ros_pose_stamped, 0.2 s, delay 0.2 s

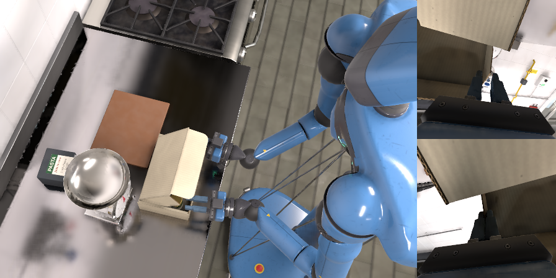R 472 -154 1028, 98 -21 3, 21 97 10, 6. L 447 88 1031, 100 2 -1, -2 100 -8, 22. Base. Camera 401 517 2469, 1 -43 -90, -99 -12 5
right_pose: {position: {x: 0.4715, y: -0.1541, z: 1.0283}, orientation: {x: 0.109, y: 0.689, z: -0.040, w: 0.715}}
right_gripper: {position: 0.0060}
left_pose: {position: {x: 0.4474, y: 0.0876, z: 1.0312}, orientation: {x: -0.036, y: 0.709, z: -0.023, w: 0.704}}
left_gripper: {position: 0.0220}
base: {forward: 0.0000, left: 0.0000, turn_left: 0.000}

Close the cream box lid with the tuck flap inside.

right_pose: {position: {x: 0.4709, y: -0.1536, z: 1.0285}, orientation: {x: 0.110, y: 0.688, z: -0.040, w: 0.717}}
right_gripper: {position: 0.0000}
left_pose: {position: {x: 0.3981, y: 0.0665, z: 1.0635}, orientation: {x: 0.069, y: 0.789, z: 0.022, w: 0.610}}
